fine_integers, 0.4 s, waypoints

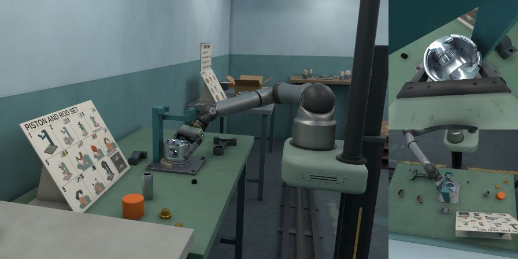R 549 11 838, 42 67 -62, 85 -53 0, 106. Camera 128 1315 1269, 25 -94 -24, -96 -26 1
54885,1074,83781,-21827,-12098,-10639,10633

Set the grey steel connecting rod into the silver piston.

54449,531,84229,-21834,-12109,-10633,11000
